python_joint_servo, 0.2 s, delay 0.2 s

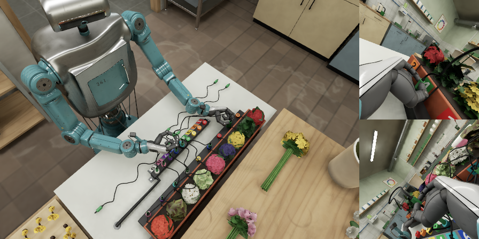R joints 20 6 -25 90 99 -22 10, 529 33 1015, 8 99 15, 100 -9 3, 2, tips 18 34 106, 18 57 108, 6 45 62. L joints 26 13 -18 74 -57 -41 161, 666 319 914, 96 -17 -21, -17 -99 0, 2, tips 20 -34 107, 18 -57 109, 7 -45 63. Torso joints 336. Base. Camera 808 -325 1945, -30 40 -87, 74 67 5
right.servo_j([0.348, 0.112, -0.440, 1.565, 1.726, -0.391, 0.177])
right.gripper.move(0.002)
right.move_thumb(0.018, 0.034, 0.106)
right.move_index(0.018, 0.057, 0.108)
right.move_middle(0.006, 0.045, 0.062)
left.servo_j([0.454, 0.232, -0.306, 1.293, -0.997, -0.723, 2.812])
left.gripper.move(0.002)
left.move_thumb(0.020, -0.034, 0.107)
left.move_index(0.018, -0.057, 0.109)
left.move_middle(0.007, -0.045, 0.063)
torso.move(0.336)
base.move(0.000, 0.000, 0.000)

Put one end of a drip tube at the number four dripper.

right.servo_j([0.348, 0.112, -0.440, 1.566, 1.726, -0.391, 0.178])
right.gripper.move(0.000)
right.move_thumb(0.020, 0.050, 0.098)
right.move_index(0.022, 0.042, 0.098)
left.servo_j([0.458, 0.231, -0.304, 1.313, -0.967, -0.734, 2.775])
left.gripper.move(0.008)
left.move_thumb(0.020, -0.029, 0.107)
left.move_index(0.018, -0.063, 0.109)
left.move_middle(0.007, -0.045, 0.065)
